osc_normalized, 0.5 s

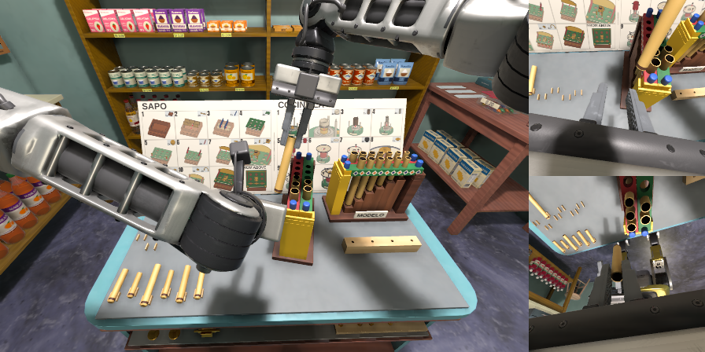R 502 -51 336, -33 21 -92, -15 -97 -17, 15. L 420 14 242, 75 -13 -64, -24 -97 -8, 28. Base. Head 0 39. Camera 126 0 552, 78 0 -63, 0 -100 0

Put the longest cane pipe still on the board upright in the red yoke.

[0.334, -0.205, 0.152, -0.247, -0.242, -0.384, 0.81, 0.275, 0.539, -0.372, 0.008, 0.463, 0.150, 0.49, 0.000, 0.000, 0.000, 0.000, 0.000]
